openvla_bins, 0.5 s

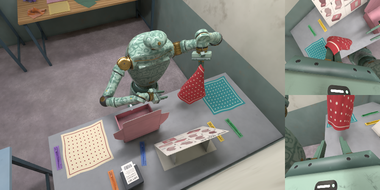R 166 -4 1274, 86 -12 50, 40 77 -50, 44. L 381 -161 1091, 14 86 49, -89 -12 45, 2. Base. Camera 2039, 1 -55 -84

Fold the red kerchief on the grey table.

127 123 126 132 134 124 102 129 133 130 130 100 99 1 128 128 128
